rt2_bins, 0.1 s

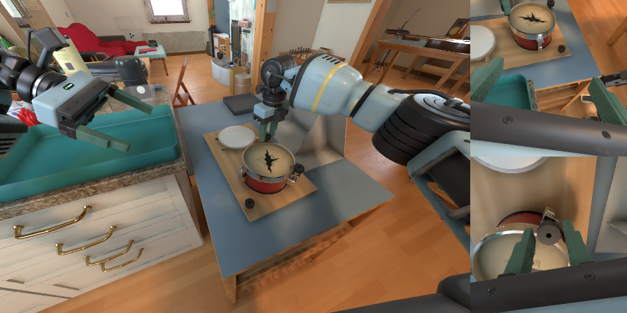R 660 -184 120, 0 0 -100, 46 -89 0, 37. L 527 156 275, -6 -83 -56, -99 13 -10, 110. Base. Head -7 44. Camera 221 -11 453, 72 -9 -69, -13 -99 0

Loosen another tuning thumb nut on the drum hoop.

0 128 128 128 128 128 83 170 128 128 128 128 128 128 0 128 128 128 128 128
